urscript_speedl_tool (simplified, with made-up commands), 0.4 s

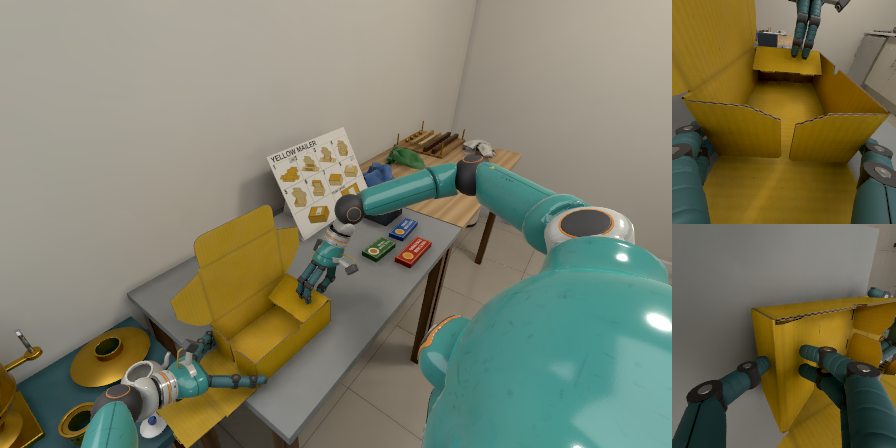R -49 605 619, -38 89 -27, -55 -45 -70, 30, tips 0 -23 144, 12 24 145, -12 23 146. L -207 648 471, 60 38 71, 77 -3 -64, 126, tips 0 87 139, 12 -84 141, -12 -82 143. Base. Camera 679, 1 54 84, 100 -2 0

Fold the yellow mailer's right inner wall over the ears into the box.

right: speedl(in_tool([0.005, 0.002, 0.022, 0.65, -0.25, -0.12]), a=5)
right: rq_move(187)
right: set_thumb([0.000, -0.009, 0.001])
right: set_index([0.000, 0.009, 0.003])
right: set_middle([0.000, 0.005, 0.002])
left: speedl(in_tool([0.000, 0.000, 0.000, 0.00, 0.00, 0.00]), a=5)
left: rq_move(0)
left: set_thumb([0.000, 0.000, 0.000])
left: set_index([0.000, 0.000, 0.000])
left: set_middle([0.000, 0.000, 0.000])
set_base([0.000, 0.000, 0.000])
